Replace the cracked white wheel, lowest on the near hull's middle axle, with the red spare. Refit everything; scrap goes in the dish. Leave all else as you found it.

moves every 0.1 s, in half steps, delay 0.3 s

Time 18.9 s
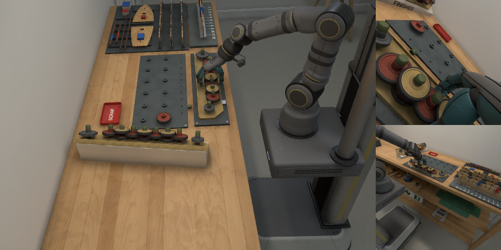C543 R513704524499600500400499496059t513503604i520575605m505575606e600626488

R500504487
hold
Rt500504500i500497500m500497500
Rt500506500i500495500m500495500
Rt500506500i500494500
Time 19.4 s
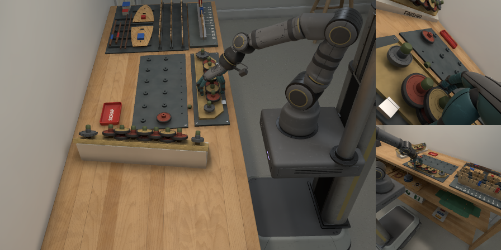C543 R513705515499600500400499497060t513503604i520575605m505576605e603627485

Rt500506500i500495500m501495500
Rt500501500i500495500m501495500
Ri500495500m500495500
Ri500495500m500495500
Ri500495500m500495500
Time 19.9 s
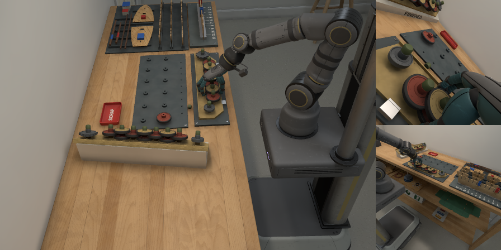C543 R513705515499600500400499496052t513507604i520570605m505573605e603627485

Ri500495500m500495500
Ri499500500m500498500
Rt501523497i499490498m500491498
Rt504544487i498480495m499482494
R500502503t506556474i497471491m499474489
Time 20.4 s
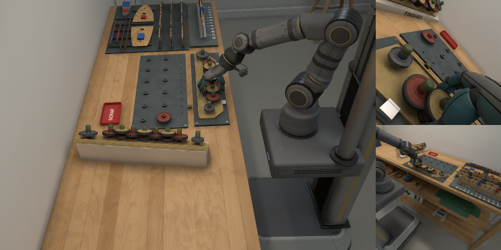C543 R513705515499600500400499496048t513506604i521566605m505567605e603627485

R500498503
R497492503t507554473i496470490m499471488
R497490503
R498488504t506550477i498472491m501474490
R497486505t503554472i502468489m506474489
